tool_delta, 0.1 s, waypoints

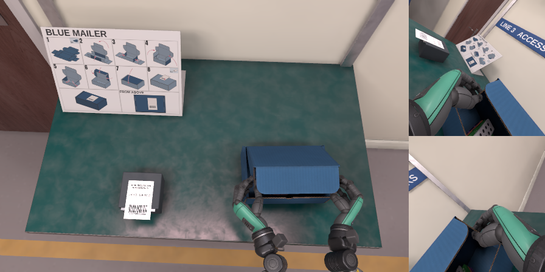R 362 933 279, -38 17 91, 92 0 38, 1, tips 14 40 123, 18 55 124, 4 56 126, -12 55 120, -28 54 110. L 136 934 270, 29 16 94, 95 2 -30, 0, tips 15 -41 124, 22 -55 125, 4 -54 122, -12 -51 120, -28 -55 109. Base. Camera 1848, 0 91 40, 100 0 0

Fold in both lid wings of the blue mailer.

R498502502501499500499t500500499i499501500m500501500r500502500l500501500 L496502503498498500500t502471485i497521491m500502499r500499500l500500500 B500500500
